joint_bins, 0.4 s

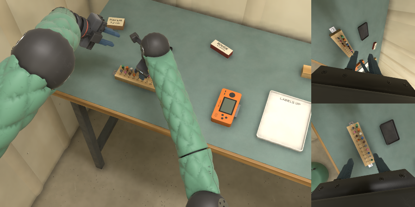R joints 58 9 -47 72 -133 88 -37, 974 56 129, 23 26 -94, 96 -21 18, 60. L joints 114 -20 145 84 -70 -60 163, 1004 198 199, 50 -51 -70, 61 -37 70, 30. Torso joints 736. Camera 231 -315 1206, 49 23 -84, 39 -92 -3

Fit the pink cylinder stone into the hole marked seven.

128 128 128 127 128 128 128 139 128 128 128 128 128 128 128 70 128
